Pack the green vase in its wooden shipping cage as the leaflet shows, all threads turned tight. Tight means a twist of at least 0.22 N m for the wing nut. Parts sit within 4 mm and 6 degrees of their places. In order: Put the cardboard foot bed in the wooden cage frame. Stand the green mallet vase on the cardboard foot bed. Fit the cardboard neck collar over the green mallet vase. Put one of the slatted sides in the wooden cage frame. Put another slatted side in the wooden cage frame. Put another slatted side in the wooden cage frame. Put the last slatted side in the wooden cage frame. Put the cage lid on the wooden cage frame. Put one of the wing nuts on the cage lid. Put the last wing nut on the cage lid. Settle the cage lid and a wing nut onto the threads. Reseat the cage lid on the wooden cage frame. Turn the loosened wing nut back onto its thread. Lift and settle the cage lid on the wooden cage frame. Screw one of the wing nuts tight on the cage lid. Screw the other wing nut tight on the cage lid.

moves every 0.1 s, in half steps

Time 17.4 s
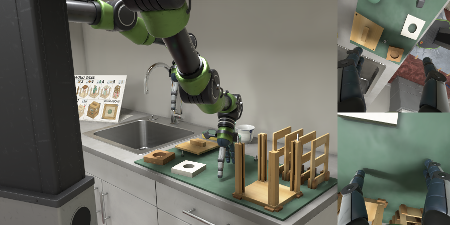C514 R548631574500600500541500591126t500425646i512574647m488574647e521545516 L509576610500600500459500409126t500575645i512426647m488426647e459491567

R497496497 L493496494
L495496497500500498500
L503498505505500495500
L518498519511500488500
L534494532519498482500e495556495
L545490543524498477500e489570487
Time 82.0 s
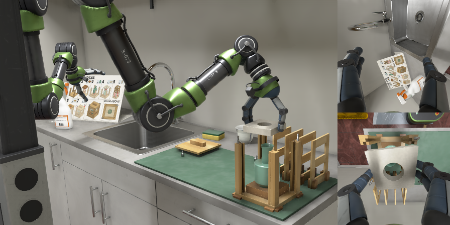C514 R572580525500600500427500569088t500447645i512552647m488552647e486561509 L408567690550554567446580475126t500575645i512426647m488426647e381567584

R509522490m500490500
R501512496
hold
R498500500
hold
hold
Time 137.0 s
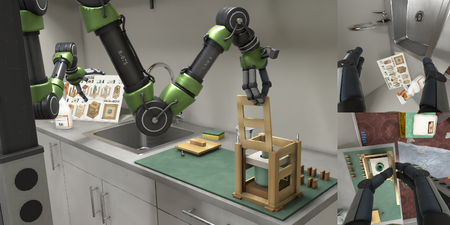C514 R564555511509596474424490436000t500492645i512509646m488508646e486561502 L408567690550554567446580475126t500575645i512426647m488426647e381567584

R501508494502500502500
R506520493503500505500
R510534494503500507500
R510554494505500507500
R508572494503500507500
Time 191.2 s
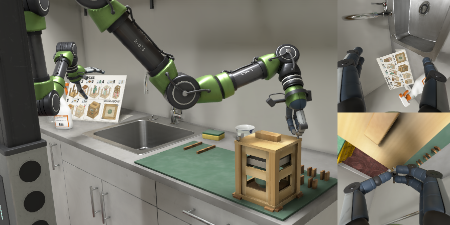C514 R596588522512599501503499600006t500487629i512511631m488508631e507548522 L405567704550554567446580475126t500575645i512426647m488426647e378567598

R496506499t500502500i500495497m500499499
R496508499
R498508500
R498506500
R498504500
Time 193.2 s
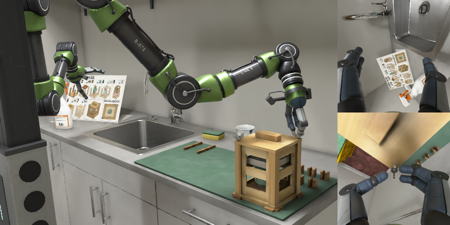C514 R596585522512599501503499600021t500480630i512518630m488518630e507548522 L405567704550554567446580475126t500575645i512426647m488426647e378567598

R498448500
R498466500
R498482500
hold
hold
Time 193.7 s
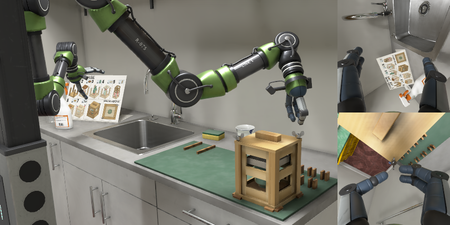C514 R596578522512599501503499600021t500480630i512518630m488518630e509547523 L405567704550554567446580475126t500575645i512426647m488426647e378567598

hold
Rt500499501i500502502m500502502
Rt500488510i500512510m500512510
Rt500468517i500532517m500532517
Rt500455515i500547515m500547515
Rt500460507i500543506m500543506
hold
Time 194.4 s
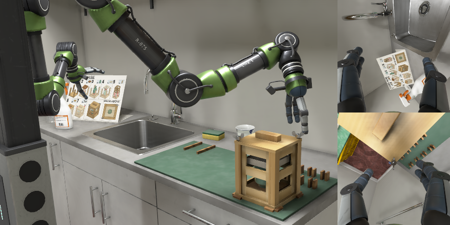C514 R596578522512599501503499600108t500438648i512563649m488563649e509547523 L405567704550554567446580475126t500575645i512426647m488426647e378567598

Rt500487498i500511498m500511498
Rm500504499
Rt500497499
R496496499500496500500
R496490499500488502500
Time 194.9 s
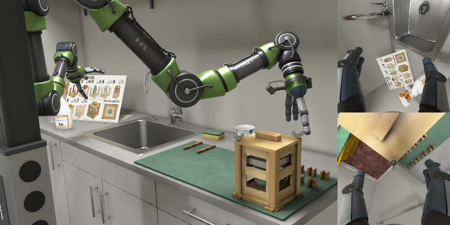C514 R596578522512599501502499600126t500425646i512574647m488574647e509547523 L405567704550554567446580475126t500575645i512426647m488426647e378567598

R496480501499472504500t500507500i500493500m500493500
R495470503499454504500t500512500i500488500m500488500
R495462505499436506500i500489500
R494462507499422506500t500510499i500490499m500490499
R494470507498414508500t500510499i500489499m500490499
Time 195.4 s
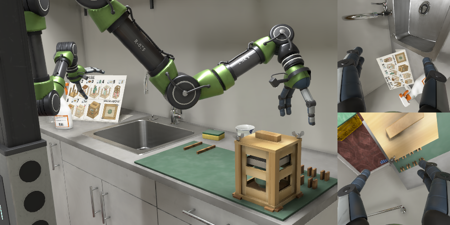C514 R596572524506600504462499593103t500439646i512559647m488559647e507548522 L405567704550554567446580475126t500575645i512426647m488426647e378567598

R494484507498412508500t500511500i500489500m500489500
R494502509498410508500t500512500i500488500m500488500
R494520509498410508500t500512500i500487500m500488500
R494532509498412508500t500512500i500488500m500488500
R494542507499420506500t500512500i500488500m500488500
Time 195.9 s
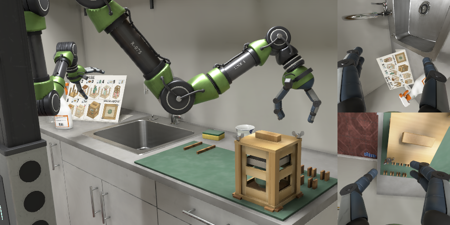C514 R594574526497600503413495550068t500457646i512541647m488542647e503551520 L405567704550554567446580475126t500575645i512426647m488426647e378567598

R495542505499432504500t500512500i500488500m500488500
R495536503499448504500t500512500i500488500m500488500
R496524501500466502500t500512500i500488500m500488500
Rt500505500i500496500m500496500
Rt500508498i500494499m500494499
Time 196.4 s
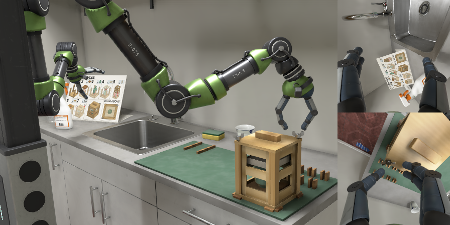C514 R594581526494600501402494521039t500472646i512527647m488528647e500553518 L405567704550554567446580475126t500575645i512426647m488426647e378567598

Rt500503500i500497500m500497500
Rt500504500i500495500m500495500
Rt500504499i500497499m500496499
R496504499t500516495i500488497m500488497
R496520501500502500500t500504499i500497499m500497499
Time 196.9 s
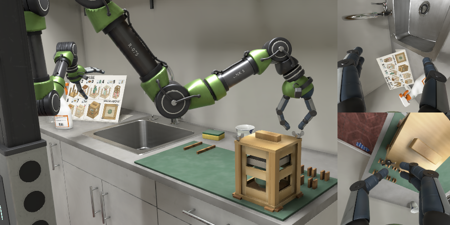C514 R594581526494600501402494521018t500483643i512518645m488519645e500554518 L405567705550554567446580475126t500575645i512426647m488426647e378567598

R498534500500508500500t500510497i500492498m500492498
R502530492500528500500t500492503i500505502m500504502
R506516485500550500500
R503504480500564500500t500491503
R497502477500570500500t500493503
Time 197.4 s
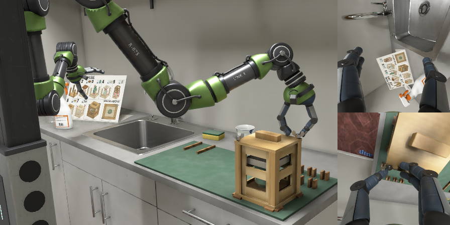C514 R595586525494600503412493547026t500478645i512521646m488521647e500553518 L405567705550554567446580475126t500575645i512426647m488426647e378567598

R488500479500572500500t500495501
R481498483500572500500t500497501m500501500
R475498494498572500500
R474498506498570500500
R477498519498570502500t500502499
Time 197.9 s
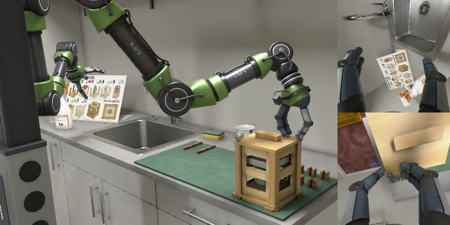C514 R591586523497600505448494585032t500473647i512522647m488522647e502552520 L405567704550554568446580475126t500575645i512426647m488426647e378567598

R484498527500570502500t500503499
R494496534500570502500t500504499
R499494533500562500500t500506499
R497486524502530500500t500509498
R489476512502488502500t500512498
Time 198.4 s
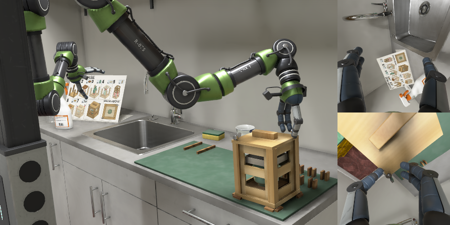C514 R591584528500600505486495599036t500469647i512522647m488522647e507548523 L405567704550554568446580475126t500575645i512426647m488426647e378567598

R487470505502444502500t500514497
R492468500502414502500t500513497
R510478494502392500500
R529488490502380500500t500507498
R530504486500378498500
